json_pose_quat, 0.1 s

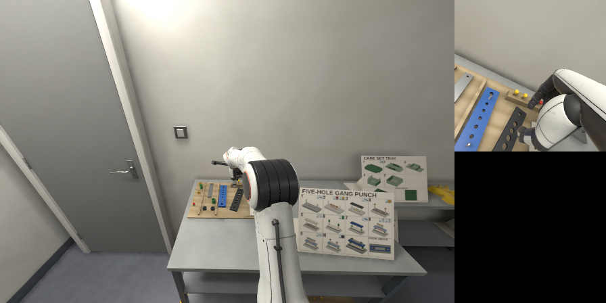R 759 -134 139, 0 -4 -100, 86 -51 2, 27, tips 21 33 176, 21 100 178, 9 62 105, -14 57 94, -30 55 84. Base. Camera 30 131 756, 85 -24 -46, -27 -96 0
{"arm": {"position": [0.759, -0.134, 0.139], "rotation": [0.018, 0.870, 0.493, -0.011], "gripper": 0.027, "thumb": [0.021, 0.033, 0.176], "index": [0.021, 0.100, 0.178], "middle": [0.009, 0.062, 0.105], "ring": [-0.014, 0.057, 0.094], "little": [-0.030, 0.055, 0.084]}, "base": [0.000, 0.000, 0.000]}

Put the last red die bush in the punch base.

{"arm": {"position": [0.758, -0.081, 0.138], "rotation": [0.012, 0.869, 0.494, -0.011], "index": [0.022, 0.099, 0.178], "ring": [-0.014, 0.057, 0.093]}}
